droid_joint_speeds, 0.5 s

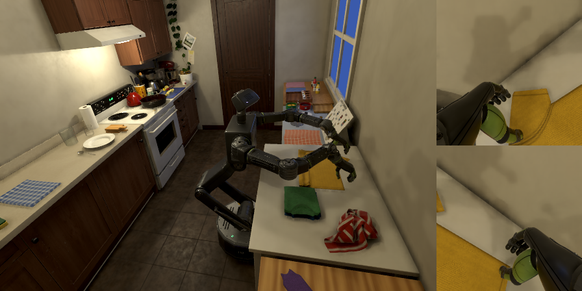R joints 88 32 -87 79 59 -68 54, 640 -159 881, -1 0 -100, 100 -3 -1, 36, tips 15 21 124, 21 72 125, 4 72 125, -12 73 122, -28 75 109. L joints 86 27 -84 70 59 -66 48, 663 142 873, -1 0 -100, -100 1 1, 72, tips 15 -4 125, 21 -91 126, 4 -90 125, -13 -89 122, -27 -90 109. Torso joints 323. Base. Camera 299 -1379 1795, -27 83 -49, 96 25 -11

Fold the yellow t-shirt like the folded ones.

[-0.05, 0.11, -0.01, 0.13, -0.04, 0.02, 0.04, 0.64, 0.001, 0.007, -0.001, 0.000, -0.003, 0.000, 0.000, 0.000, 0.000, 0.000, -0.002, 0.000, 0.000, -0.002, 0.000, -0.03, -0.21, 0.01, -0.35, 0.01, 0.08, -0.11, 0.44, 0.000, -0.004, 0.000, 0.000, 0.017, 0.000, 0.000, 0.016, 0.000, 0.000, 0.014, 0.000, -0.002, 0.016, 0.000, 0.000, 0.000, 0.000, 0.000]
